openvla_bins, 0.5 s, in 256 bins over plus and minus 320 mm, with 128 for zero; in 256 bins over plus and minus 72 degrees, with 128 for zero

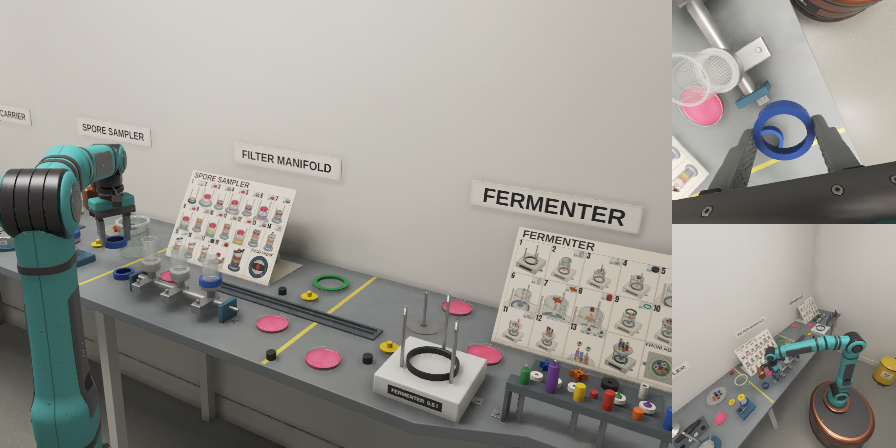R -613 40 1605, -3 94 33, -72 21 -66, 58. Base. Camera 745, 3 -94 -33

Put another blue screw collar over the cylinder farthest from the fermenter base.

145 113 122 131 38 97 113 128 128 128
